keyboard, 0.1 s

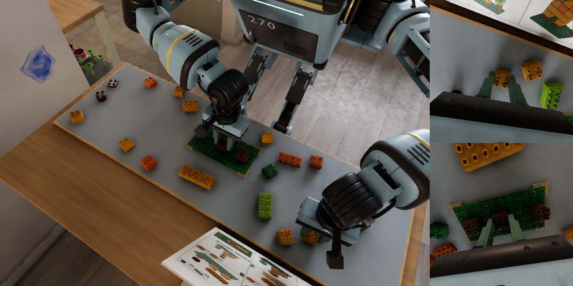R 30 623 430, -1 100 0, -85 -1 52, 30. L 234 631 175, 0 100 0, -89 0 45, 30. Base. Camera 660, 1 82 57, 100 -1 0

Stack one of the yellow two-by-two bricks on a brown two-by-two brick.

R> x30 L> x30
